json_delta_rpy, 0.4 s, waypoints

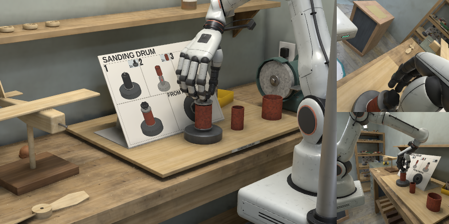R 527 -50 178, 0 1 -100, -29 96 2, 53, tips 21 29 176, 30 103 178, 6 103 178, -18 104 173, -39 107 155. Base. Camera -655 1157 660, 71 -63 -31, -66 -75 0

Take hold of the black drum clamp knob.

{"arm": {"position": {"x": 1.2, "y": 0.2, "z": 1.4}, "rotation": {"roll": 0.1, "pitch": 0.0, "yaw": 0.0}, "grip": 0.22, "thumb": {"thumb_x": 0.1, "thumb_y": 12.6, "thumb_z": 0.0}, "index": {"index_x": 0.0, "index_y": -13.0, "index_z": 0.0}, "middle": {"middle_x": 0.0, "middle_y": -12.6, "middle_z": 0.0}, "ring": {"ring_x": 0.0, "ring_y": -13.9, "ring_z": 0.0}, "little": {"little_x": 0.0, "little_y": -11.3, "little_z": 0.0}}}
